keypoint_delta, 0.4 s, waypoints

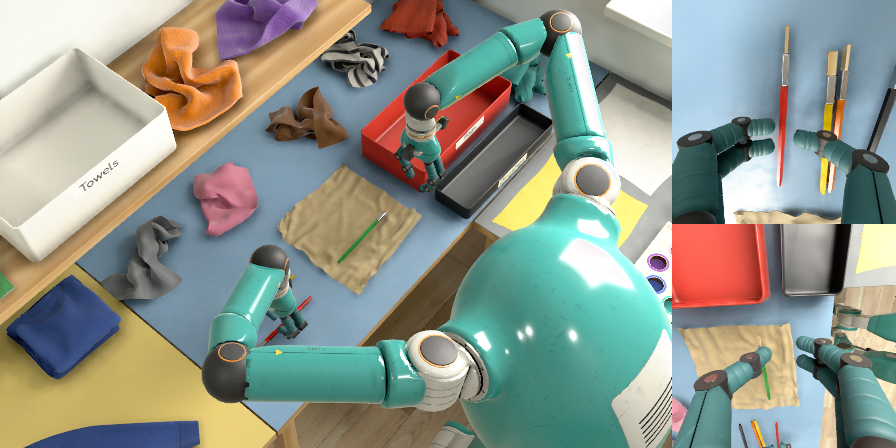R 121 1478 1144, 1 100 -1, 76 -2 -65, 27, tips 0 -22 146, 12 21 147, -12 21 147. L -177 1598 863, -1 100 1, -75 -1 67, 17, tips 0 18 129, 12 -16 130, -12 -17 130. Base. Camera 1614, -3 82 57, 100 4 0

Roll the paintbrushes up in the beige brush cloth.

R500500500497500503503500497t500500500i500500500m500500500 L500521500504500497497500503t500499500i500501500m500501500
